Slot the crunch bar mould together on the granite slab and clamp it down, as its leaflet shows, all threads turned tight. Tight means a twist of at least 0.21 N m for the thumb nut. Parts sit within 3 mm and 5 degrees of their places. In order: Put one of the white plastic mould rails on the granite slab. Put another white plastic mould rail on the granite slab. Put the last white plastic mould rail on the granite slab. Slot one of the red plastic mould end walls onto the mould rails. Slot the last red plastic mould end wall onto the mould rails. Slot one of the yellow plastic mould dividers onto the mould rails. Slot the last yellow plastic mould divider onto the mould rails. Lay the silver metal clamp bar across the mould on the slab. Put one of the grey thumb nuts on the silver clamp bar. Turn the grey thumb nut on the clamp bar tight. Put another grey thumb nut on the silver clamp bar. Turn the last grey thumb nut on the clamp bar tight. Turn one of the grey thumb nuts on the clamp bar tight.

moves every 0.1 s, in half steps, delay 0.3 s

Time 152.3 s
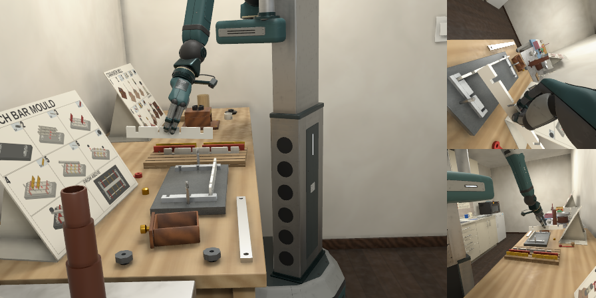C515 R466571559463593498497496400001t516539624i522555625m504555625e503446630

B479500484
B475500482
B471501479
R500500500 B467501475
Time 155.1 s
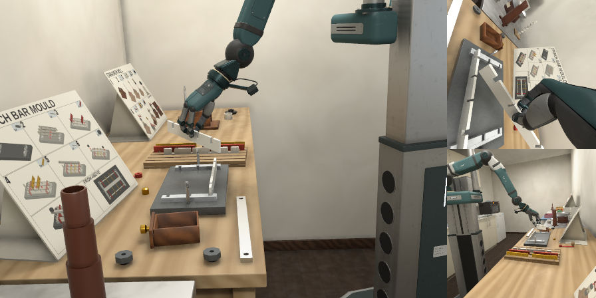C515 R483570545473593526424496435000t515539624i520555625m504554625e560446564

B429504447
B431504448
B433504449
B435504452
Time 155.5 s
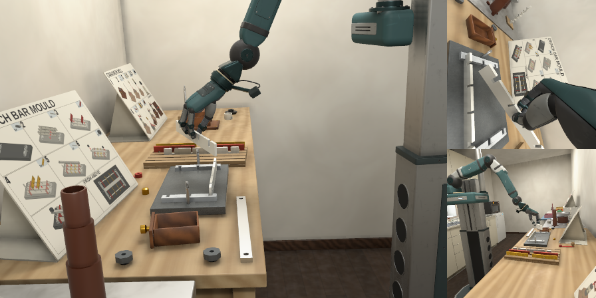C515 R484570540478593530414496449000t515539624i520555625m504554625e563446546

R499500502 B437504454
B439503456
B441503458
B444503459
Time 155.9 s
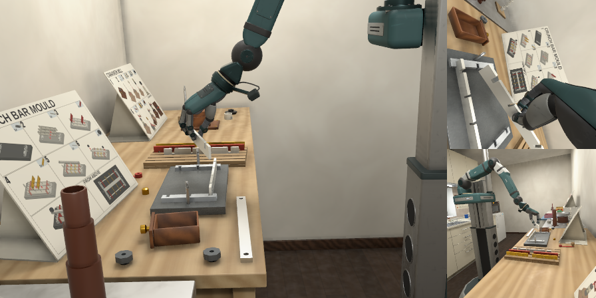C515 R485570536483593533408496462000t515539624i520555625m504554625e564446529

B447503463
B450502466
B454502469
R501498498 B457502471
